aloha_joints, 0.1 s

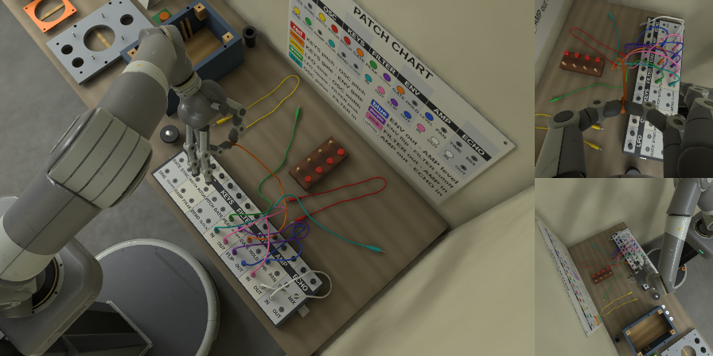R joints 33 45 54 112 137 -93 85, 554 -71 200, 0 -57 -82, -100 -2 2, 3, tips 0 -15 158, 30 102 173, 0 11 161, -30 102 173. Torso joints 875. Base. Camera 311 -425 1184, 23 22 -95, 66 -75 -2
[0.573, 0.777, 0.948, 1.952, 2.386, -1.627, 1.477, 0.02, 0.000, -0.015, 0.158, 0.030, 0.102, 0.173, 0.000, 0.011, 0.161, -0.030, 0.102, 0.173, 0.875, 0.000, 0.000, 0.000]

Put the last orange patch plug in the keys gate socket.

[0.430, 0.745, 0.799, 2.101, 2.383, -1.736, 1.727, 0.00, 0.000, 0.000, 0.148, 0.030, 0.101, 0.173, 0.000, -0.013, 0.145, -0.030, 0.102, 0.173, 0.874, 0.000, 0.000, 0.000]
